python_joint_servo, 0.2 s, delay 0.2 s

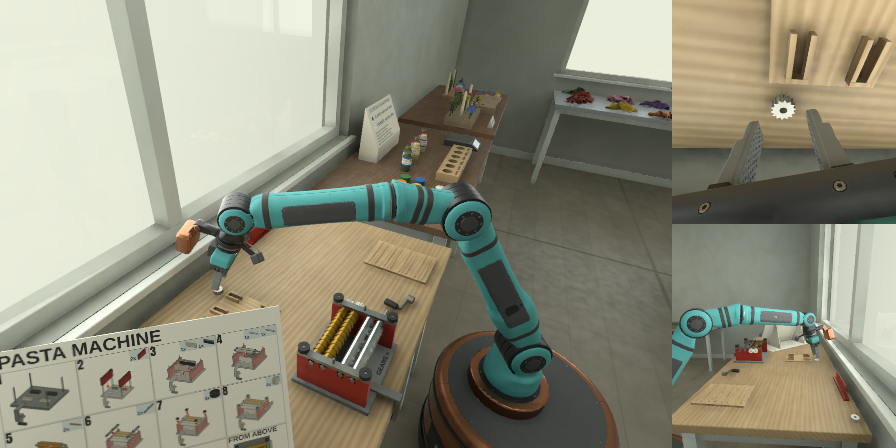R joints -29 28 68 -4 66 12, 891 440 48, 28 9 -95, -30 95 0, 44. Base. Camera 302 1057 740, 33 -78 -53, -91 -42 6
arm.servo_j([-0.501, 0.491, 1.190, -0.065, 1.159, 0.209])
arm.gripper.move(0.044)
base.move(0.000, 0.000, 0.000)

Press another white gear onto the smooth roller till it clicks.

arm.servo_j([-0.500, 0.507, 1.221, -0.067, 1.114, 0.211])
arm.gripper.move(0.037)
